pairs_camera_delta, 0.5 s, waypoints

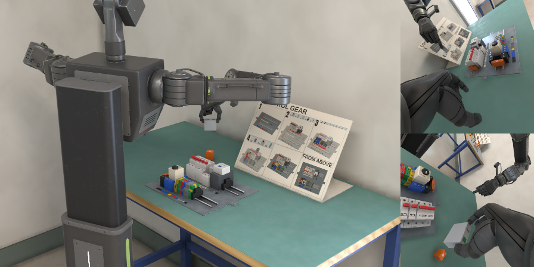R 38 -50 2302, 3 76 65, -100 0 5, 25, tips 13 13 104, 14 65 105, 5 38 53, -8 35 47, -18 35 43. L -244 -5 2340, 0 93 36, -100 -3 8, 32, tips 13 -9 104, 13 -69 105, 5 -37 62, -8 -34 56, -18 -33 50. Base. Camera 973, -1 -94 -35

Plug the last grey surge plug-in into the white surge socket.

R: position x=+6 y=+86 z=-71 rotation rx=-0.7 ry=-37.4 rz=-13.4 grip=-15 thumb thumb_x=+2 thumb_y=+22 thumb_z=-5 index index_x=+2 index_y=-22 index_z=-5 middle middle_x=+0 middle_y=+0 middle_z=+0 ring ring_x=+0 ring_y=+1 ring_z=-1 little little_x=+0 little_y=+0 little_z=+0 | L: position x=+0 y=+0 z=+0 thumb thumb_x=+0 thumb_y=+0 thumb_z=+0 index index_x=+0 index_y=+0 index_z=+0 middle middle_x=+0 middle_y=+0 middle_z=-1 little little_x=+1 little_y=+0 little_z=-1 | base forward=+0 left=+0 turn_left=+0.0
